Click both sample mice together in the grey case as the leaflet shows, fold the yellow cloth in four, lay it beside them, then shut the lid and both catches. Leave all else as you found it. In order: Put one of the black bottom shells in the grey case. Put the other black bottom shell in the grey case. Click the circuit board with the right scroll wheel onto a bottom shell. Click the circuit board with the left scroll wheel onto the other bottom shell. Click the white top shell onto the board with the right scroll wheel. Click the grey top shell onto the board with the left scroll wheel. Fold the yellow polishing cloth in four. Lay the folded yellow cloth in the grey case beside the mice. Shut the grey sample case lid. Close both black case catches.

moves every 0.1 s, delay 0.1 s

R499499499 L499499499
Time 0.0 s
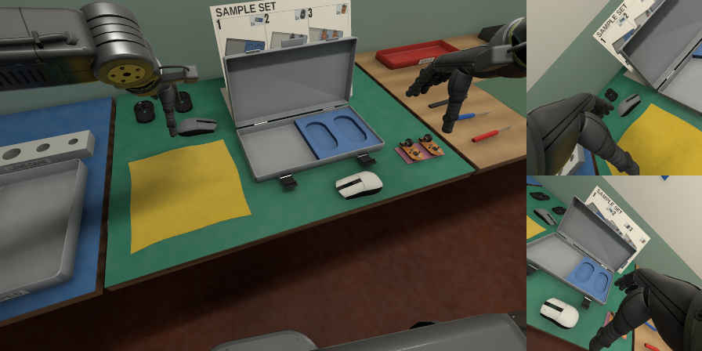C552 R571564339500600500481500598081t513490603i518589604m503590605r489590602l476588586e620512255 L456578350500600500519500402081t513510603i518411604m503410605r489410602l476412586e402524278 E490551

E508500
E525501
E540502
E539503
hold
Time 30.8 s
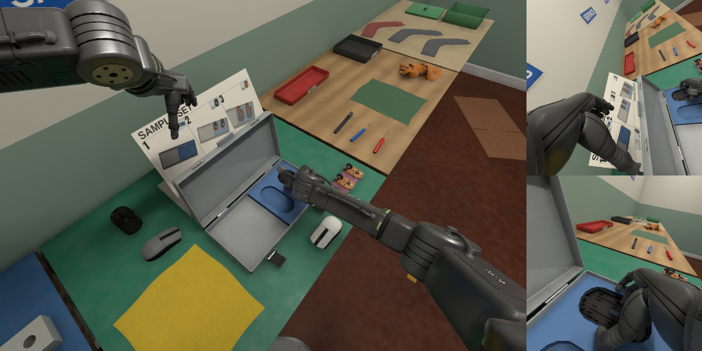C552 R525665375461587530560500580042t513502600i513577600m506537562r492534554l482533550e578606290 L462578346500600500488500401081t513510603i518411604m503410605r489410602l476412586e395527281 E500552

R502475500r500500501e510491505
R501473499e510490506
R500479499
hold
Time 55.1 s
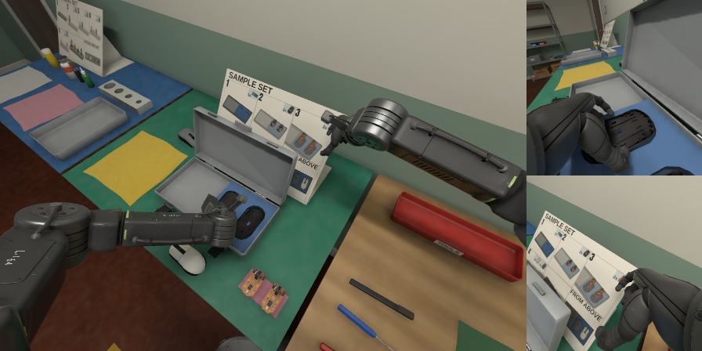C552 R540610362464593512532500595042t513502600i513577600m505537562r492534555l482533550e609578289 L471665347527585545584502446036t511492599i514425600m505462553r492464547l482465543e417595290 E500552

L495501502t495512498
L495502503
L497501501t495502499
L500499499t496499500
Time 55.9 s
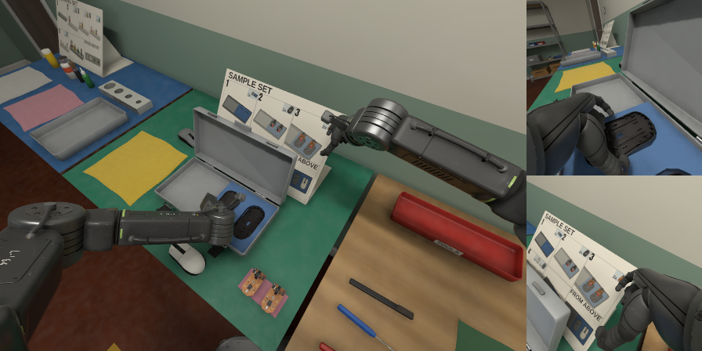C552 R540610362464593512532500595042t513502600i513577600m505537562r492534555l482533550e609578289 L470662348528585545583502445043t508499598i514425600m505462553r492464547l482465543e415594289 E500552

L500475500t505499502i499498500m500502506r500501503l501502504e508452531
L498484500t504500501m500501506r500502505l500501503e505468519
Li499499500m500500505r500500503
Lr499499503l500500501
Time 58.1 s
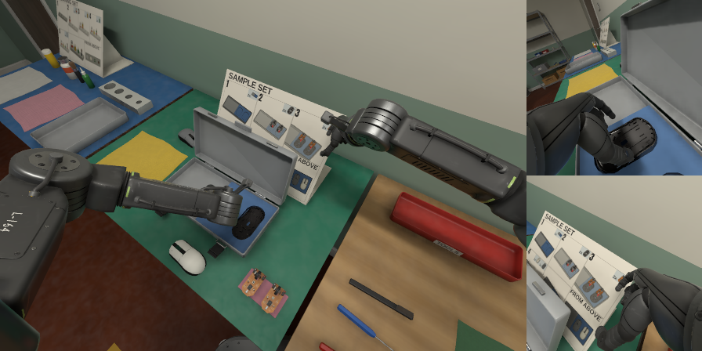C552 R540610362464593512532500595042t513502600i513577600m505537562r492534555l482533550e609578289 L470657348518594529583502445034t513493605i513430605m505463562r492466556l482467550e421577302 E500552

L502505502483499511500t500489500i500512500e528488513
L501504502484500510500t500491500i500505500e525491510
L502503502486500509500t500493500i500505500e524494508
L501502501489500507500t500499499i500505499r500500499
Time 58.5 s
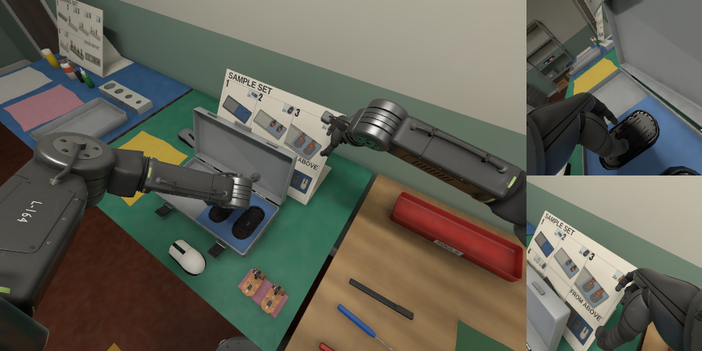C552 R540610362464593512532500595042t513502600i513577600m505537562r492534555l482533550e609578288 L471659348506599510583501445016t513481605i513441605m505463562r492466556l482467550e430573306 E500552

L501502500492500505500t500499500i500502500r500500499e516497504
L500501499495500503500t500499500i500502500
Lt501493499i501504499m500500499r500500499l500500499
Lt500499500i500501500m500500501r500500501l501500500
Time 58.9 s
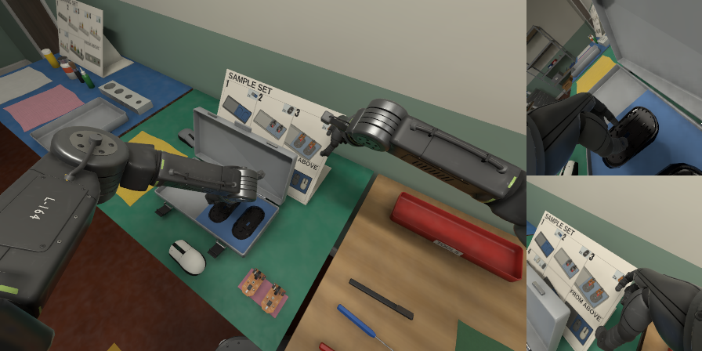C552 R540610362464593512532500595042t513502600i513577600m505537562r492534555l482533550e609578288 L471660349500600500583500445012t513479604i513444605m505463562r492466555l482467550e435572308 E500552

Li500499500l500500501
Lm500500501r500500501l500500501
L499500499
L499505499
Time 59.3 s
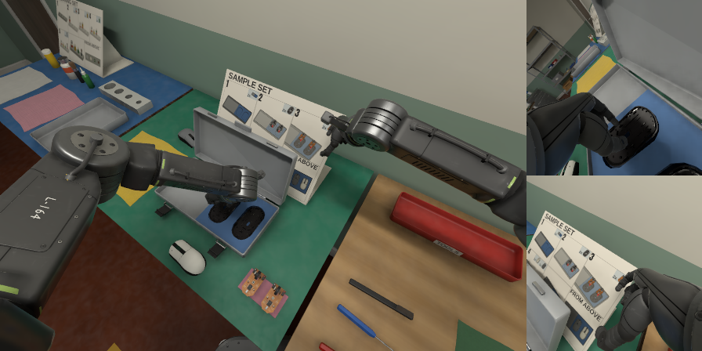C552 R540610362464593512532500595042t513502600i513577600m505537562r492534555l482533550e609578288 L471660348500600500583500445011t513478604i513444605m505464563r492466556l482467551e436572308 E500552

L499511499e507504500
L499514499e510503501
L499512499e512502502
L499509499
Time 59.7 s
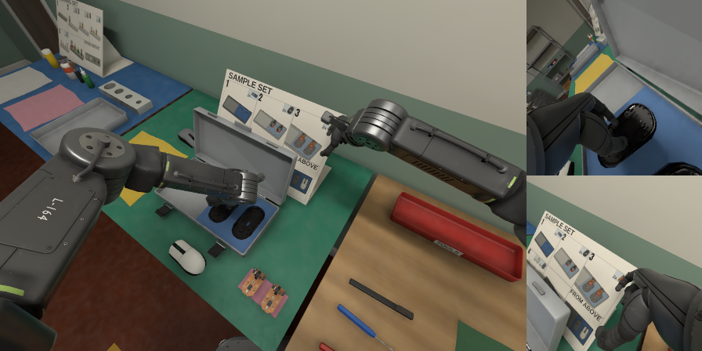C552 R540610362464593512532500595042t513502600i513577600m505537562r492534555l482533550e609578288 L471663348500600500583500445011t513478604i513444605m505464563r492466556l482467551e437573308 E500552

L500507499
L499506499
L499506498
L497506497i499498501
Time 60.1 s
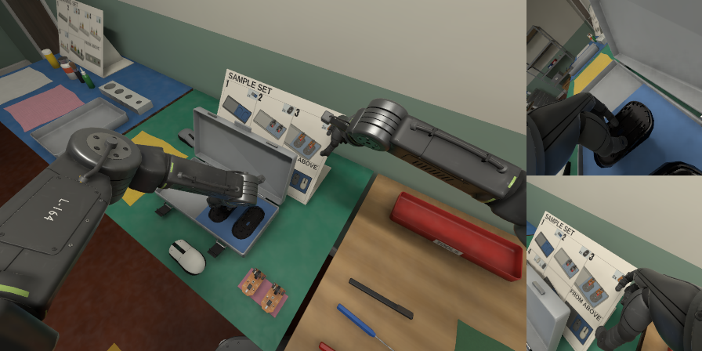C552 R540610362464593512532500595042t513502600i513577600m505537562r492534555l482533550e608578289 L471665349499600500583501445010t513478604i513445605m505464563r492466556l482467551e439573309 E500552

L496506496
L495506494t500497500i500501500m500500499l500500499
L495506494t501492499i501505499m500500498r500500498l500500498
L495506496t501489498i501508498m500500497
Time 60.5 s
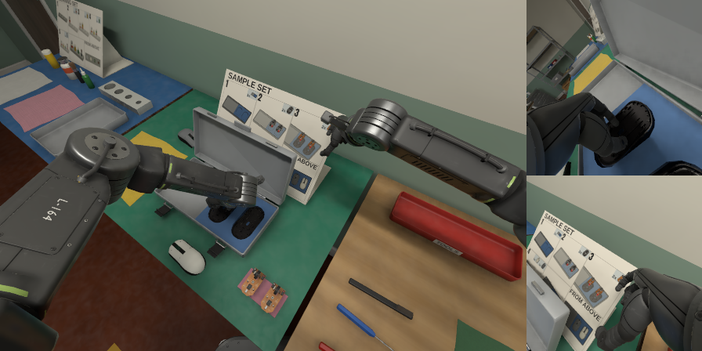C552 R540610362464593512532500595042t513502600i513577600m505537562r492534555l482533550e608578289 L470665348499600501583501445010t513477604i514445605m505464562r492466556l482467550e438573309 E500552

L496506500t500490498i500507498r500500497l501500498
L498507503t499492498i499506499m500500497l501500498
L501507505t499493498i499503499m500500497r500500498
L503507505t500495499i500501500r500500498l500500498
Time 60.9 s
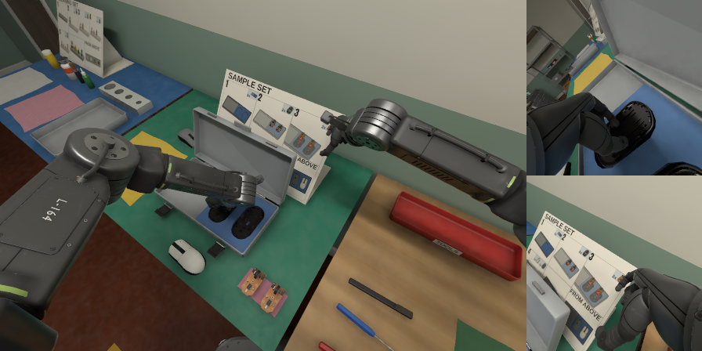C552 R540610363464592512532500595042t513502600i513577600m505537562r492534555l482533550e608578290 L470665349500600501583501445011t513478605i513447605m505463559r492466553l483467548e438573309 E500552

L504506504t500496499i501500500m500500498
L504506501i500499500r500499499l500499499
L503506497t501497499m500500501l500499500
L499506494t502498500i500499500r500499501l500500501
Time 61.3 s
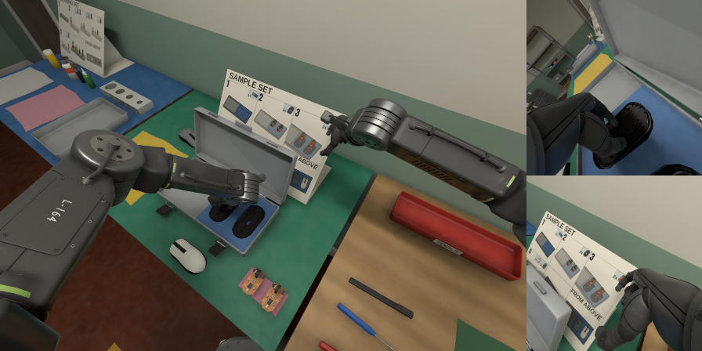C552 R540610363464593512532500595042t513502600i513577600m505537562r492534555l482533550e608578290 L472665350499600500584501445011t511478604i513445605m506463557r492466551l482467546e440574310 E500552

L496506493t502494499i501504499
L494506493t503490498i502509498m500500499r499500499l500500499
L493505493t502489498i501511498m500500497r499500498
L495502495
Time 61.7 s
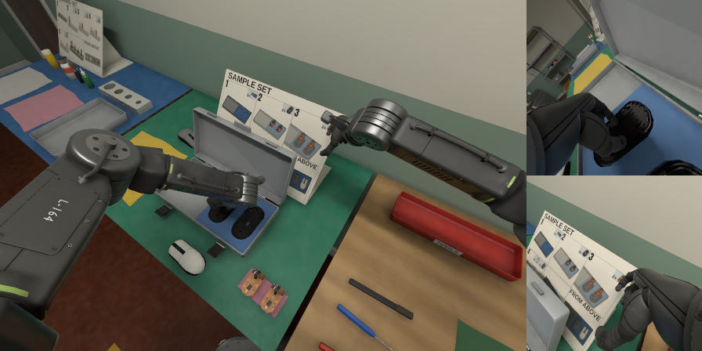C552 R540610362464593512532500595042t513502600i513577600m505537562r492534555l482533550e608578289 L471665348499600501583501445010t513476604i514444605m506463558r492466551l482466546e438574309 E500552

L496499497r500500498l500499498
Lt500490497i501509497m500500498r500499498
Lt499493498i500506498m500499498
Lt499495498i500504499
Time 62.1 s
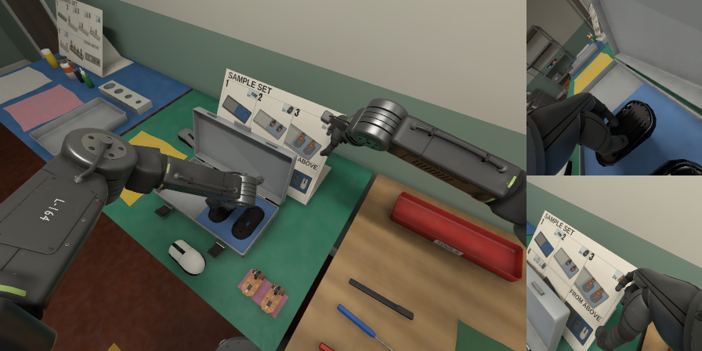C552 R540610362464593512532500595042t513502600i513577600m505537562r492534555l482533550e608578288 L470665348500600500583500445010t514477605i513445605m506463554r491465549l482465544e438573308 E500552

Lt499496499i500502500m500499501
Lt499497499i500501500m500500502r500500501l501501501
L499499498m500501502l500500501
L499494499t499502500i500496500m500501503r500501502l501501502
L500488500t499512501i500487501m500501503r500502503l500501503e501490503
L500482501t499519501i499482501m500502504r500503504e503483505
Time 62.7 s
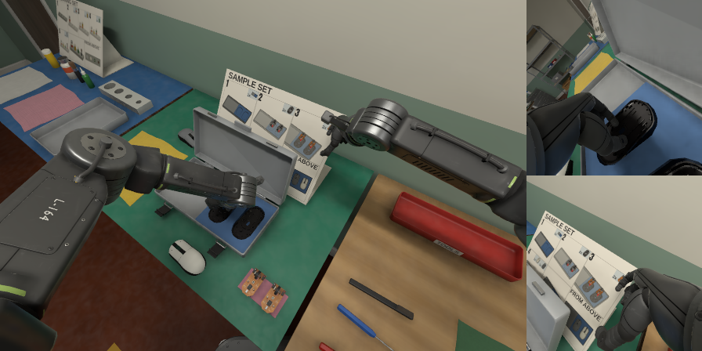C552 R540610362464593512532500595042t513502600i513577600m505537562r492534555l482533550e609578289 L470664347500600500583500445009t513476604i513445605m506463556r491465549l482466545e437573308 E500552

L500480500t500517500i500485500m500500505r500500505l500500503e505478506
L500482500e502481504
L500486499r500499502e500487502
L500490499l500500501
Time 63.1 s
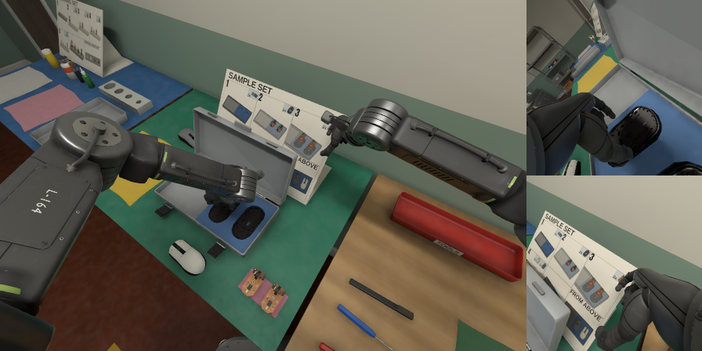C552 R540610362464593512532500595042t513502600i513577600m505537562r492534555l482533550e609578288 L470658348500600500583501445036t513494605i513427606m506464561r492466555l482467548e438566310 E500552

L499493499
hold
L499497499
hold
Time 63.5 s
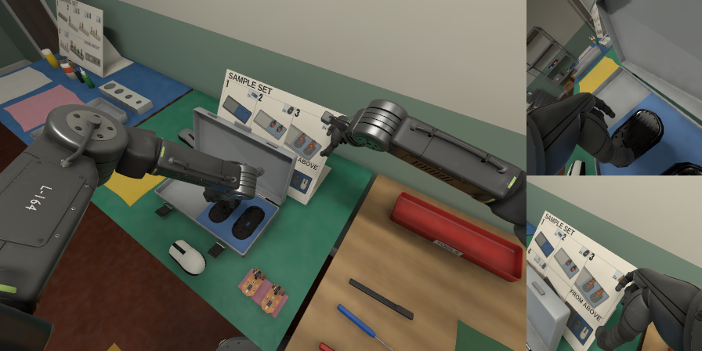C552 R540610362464593512532500595042t513502600i513577600m505537562r492534555l482533550e609578288 L470656348500600500583500445038t513496604i513426605m506464562r492466555l482467549e437564310 E500552

L499498499
hold
hold
hold
L500504500t500494500i500506500l501501501
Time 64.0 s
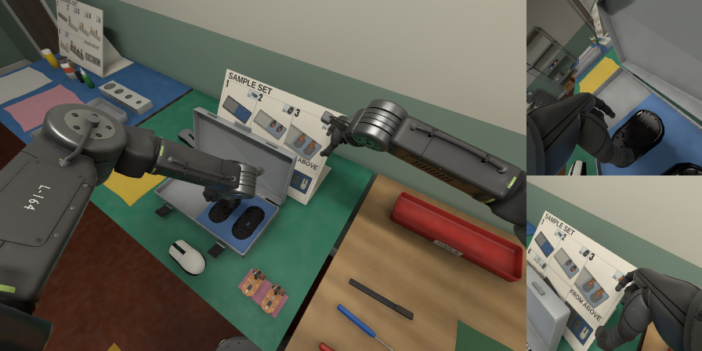C552 R540610362464593512532500595042t513502600i513577600m505537562r492534555l482533550e609578288 L470655348500600500583500445038t513496604i513426605m506464562r492466555l482467549e437564310 E500552

L501509501t500488500i500511500
L501512501t500488500i500512500
L501512500t500489500i500512500
L500508499t500491500i500505500
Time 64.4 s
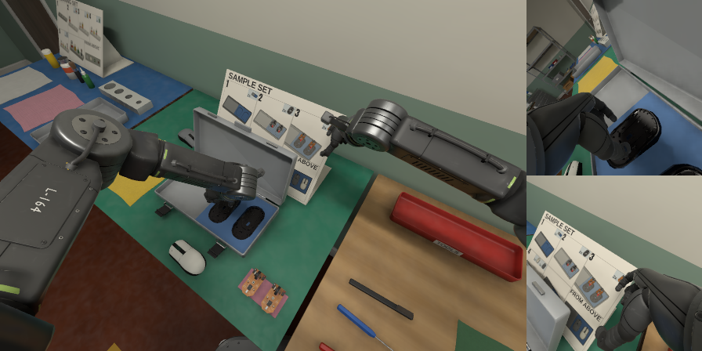C552 R540610362464593512532500595042t513502600i513577600m505537562r492534555l482533550e609578288 L471658348500600500583500445022t513485604i513437605m506464562r492466555l482468550e438566310 E500552

Lt500496500i500505500
Lt500497500
Lt500500499
Lt500494499i500507499m500500499r500500499l500499499
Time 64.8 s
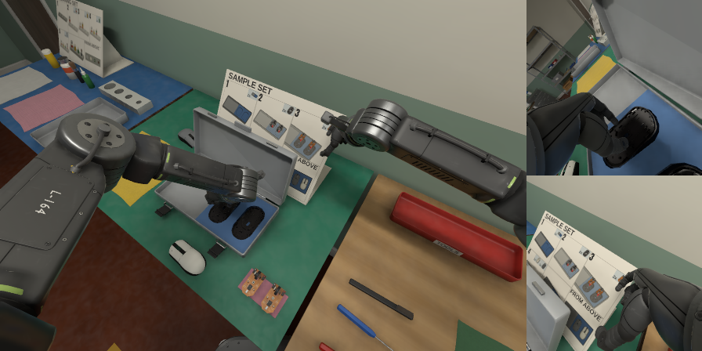C552 R540610362464593512532500595042t513502600i513577600m505537562r492534555l482533550e609578288 L471660348500600500583500445013t513479604i513443605m506464562r492466555l482468550e439568310 E500552

L499501499t499500500i500501500m500500501r500499500l500499500
L499506499t500496500i500505499m499500500r500500499l500500499
L500511499t500501500i500497500m500500501r500500501l500500501
L500513499
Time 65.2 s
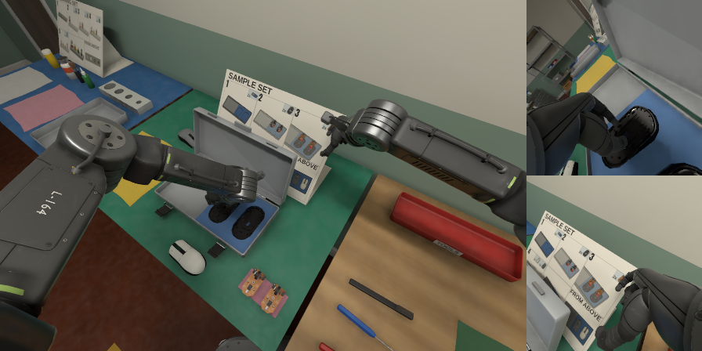C552 R540610362464593512532500595042t513502600i513577600m505537562r492534555l482533550e609578288 L471661348500600500583500445009t513477604i513447605m505464562r492466555l482467550e439568310 E500552

L499512499
L499509499t500501501
L499508499
L500506499
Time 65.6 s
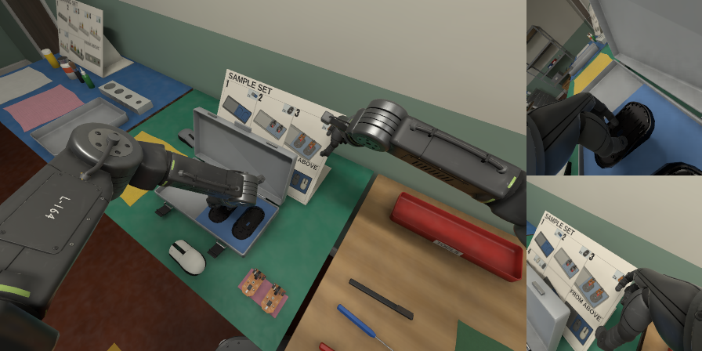C552 R540610362464593512532500595042t513502600i513577600m505537562r492534555l482533550e608578288 L471665349499600500583500445011t513478604i513445605m506464562r492466556l482467551e440571309 E500552

L499506498t500494499i500504500m500500499r500500499l500500499
L498506497t501490497i501508498m500500497r500500497l500500498e503502500
L497506496t501489497i501509498l501500498
L496507494t501491498i501507499m500500497l501500498
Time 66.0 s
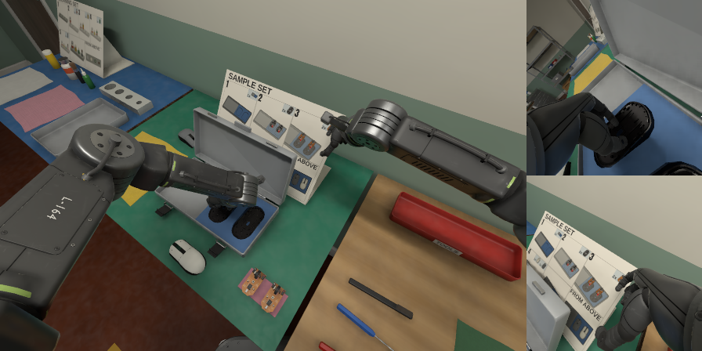C552 R540610363464593512532500595042t513502600i513577600m505537562r492534555l482533550e608578289 L471665349499600501583501445010t513477604i513445605m506464561r492466554l482467549e440572310 E500552

L495506494t500492498m500500497r500500498l501500498
L495506496r500500498
L496507500t499493499i500505499m500500497r500500498l500500498
L499507503t499494499i500503499r500500498l500500498
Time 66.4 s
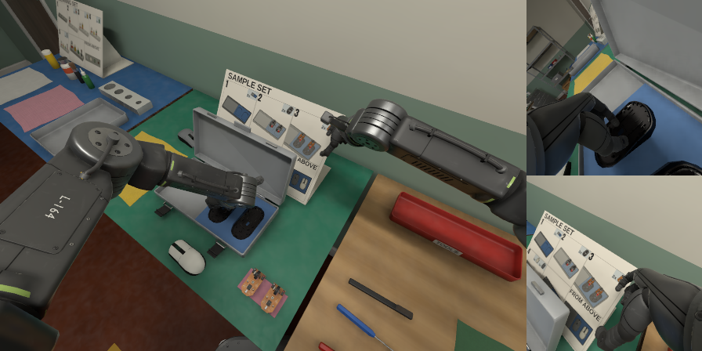C552 R540610362464593512532500595042t513502600i513577600m505537562r492534555l482533550e608578289 L470665349499600501583501445011t514478605i514446605m506464557r492466552l483467547e439571310 E500552

L502507504t499495499i500501500r500499498
L504506504t499495499i499499500m500500501r500499499l500499499
L505506504t500496499r500499501l500500501
L504506501t500497499i500499500m500500503
